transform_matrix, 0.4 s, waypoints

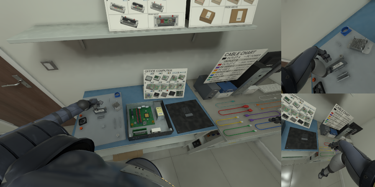R 410 -410 434, 0 0 -100, 100 0 0, 96, tips 15 -12 123, 21 106 124, 4 106 125, -13 107 122, -28 104 102. L 385 527 102, 0 0 -100, -83 -56 0, 21, tips 15 -29 124, 24 -65 125, 7 -65 125, -10 -40 66, -21 -39 59. Base. Camera 122 29 789, 60 24 -76, 37 -93 0
right matrix: 0.000 1.000 -0.001 0.410 1.000 0.000 0.000 -0.410 0.000 -0.001 -1.000 0.434; gripper: 0.096; thumb: 0.015 -0.012 0.123; index: 0.021 0.106 0.124; middle: 0.004 0.106 0.125; ring: -0.013 0.107 0.122; little: -0.028 0.104 0.102
left matrix: 0.556 -0.831 0.002 0.385 -0.831 -0.556 -0.003 0.527 0.004 0.000 -1.000 0.102; gripper: 0.021; thumb: 0.015 -0.029 0.124; index: 0.024 -0.065 0.125; middle: 0.007 -0.065 0.125; ring: -0.010 -0.040 0.066; little: -0.021 -0.039 0.059
base: 0.000 0.000 0.000

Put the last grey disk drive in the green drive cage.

right matrix: 0.000 1.000 0.000 0.410 1.000 0.000 0.000 -0.410 0.000 0.000 -1.000 0.434
left matrix: 0.557 -0.831 0.002 0.384 -0.831 -0.557 -0.003 0.526 0.004 0.001 -1.000 0.077; thumb: 0.015 -0.029 0.125
